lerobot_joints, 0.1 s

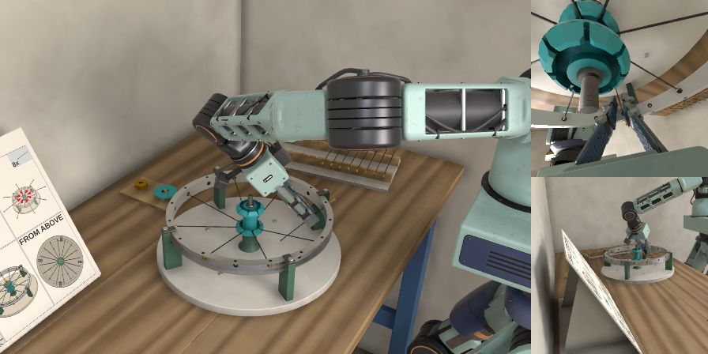R joints -63 78 -67 95 43 82 118, 399 61 76, -44 -44 -78, 71 -71 0, 13. Torso joints 358. Base. Camera -19 967 752, 42 -75 -51, -86 -51 3
{"j1.pos": -62.7, "j2.pos": 78.5, "j3.pos": -66.6, "j4.pos": 94.6, "j5.pos": 42.8, "j6.pos": 81.9, "j7.pos": 118.2, "grip.pos": 9, "t1.pos": 357.7, "forward.pos": 0.0, "left.pos": 0.0, "turn_left.pos": 0.0}

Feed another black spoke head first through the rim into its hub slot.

{"j1.pos": -63.0, "j2.pos": 78.6, "j3.pos": -66.7, "j4.pos": 94.8, "j5.pos": 42.9, "j6.pos": 81.7, "j7.pos": 118.5, "grip.pos": 0, "t1.pos": 357.7, "forward.pos": 0.1, "left.pos": 0.0, "turn_left.pos": 0.0}
